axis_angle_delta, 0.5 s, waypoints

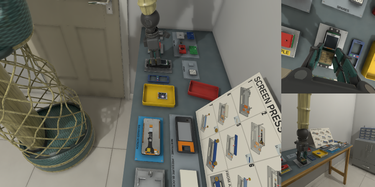R 713 -258 53, 18 -10 -98, -47 -88 1, 40. Base. Camera 303 -920 680, 28 58 -77, 91 -41 3

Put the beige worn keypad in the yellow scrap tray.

position: -0.6 -0.9 1.4; gripper: 3.5
base: 0.0 0.0 0.0
